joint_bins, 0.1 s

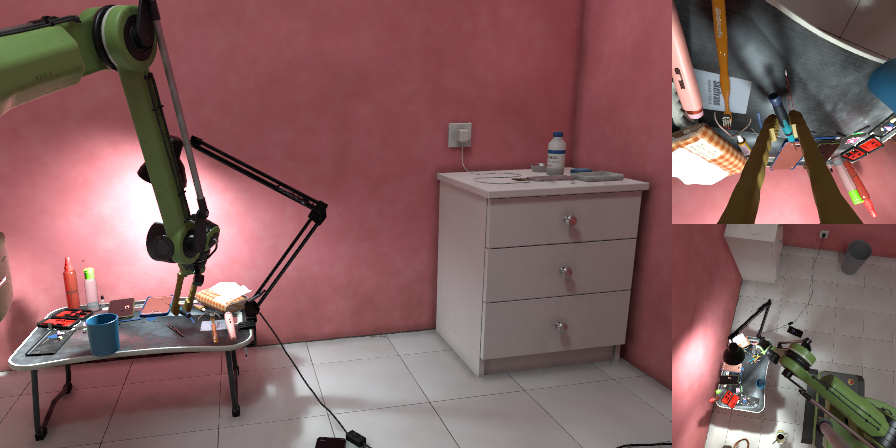R joints -61 74 162 23 81 -60, 318 712 310, -28 33 -90, -87 -49 9, 15. Torso joints 18. Camera 491 -724 859, 18 96 -23, 98 -18 -2

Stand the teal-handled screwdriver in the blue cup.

127 126 128 132 133 155 22 128
